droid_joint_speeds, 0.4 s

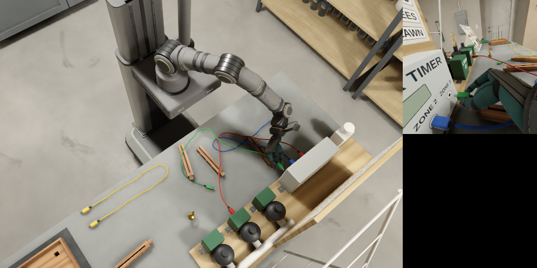R joints -18 60 18 80 90 -74 22, 607 111 62, 81 -13 -58, -15 -99 0, 3, tips 13 26 104, 13 47 105, 6 37 53. Torso joints 564. Base. Camera 767 -477 1350, -32 30 -90, 63 78 4

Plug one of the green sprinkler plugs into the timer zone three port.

[0.01, 0.06, -0.01, -0.13, 0.00, 0.02, -0.08, 1.00, 0.000, 0.000, 0.000, 0.000, 0.000, 0.000, 0.000, 0.000, 0.000, 0.000, 0.000, 0.000, 0.000]
